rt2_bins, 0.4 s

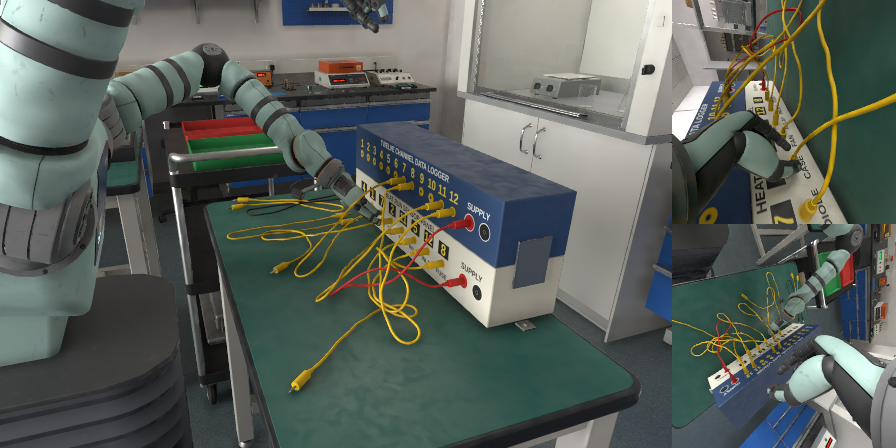R 504 -98 452, 45 -38 -80, 0 90 -43, 9, tips 13 24 104, 13 54 105, 5 37 63. L 612 141 60, 66 3 -75, -11 99 -6, 9, tips 12 -24 104, 13 -54 106, 5 -37 63. Base. Camera 218 -733 458, 31 87 -39, 94 -34 -1

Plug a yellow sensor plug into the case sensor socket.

0 128 128 128 128 128 128 227 128 128 128 128 128 128 128 128 128 124 128 136 128 128 128 228 128 128 128 128 128 128 128 128 128 128 128 128
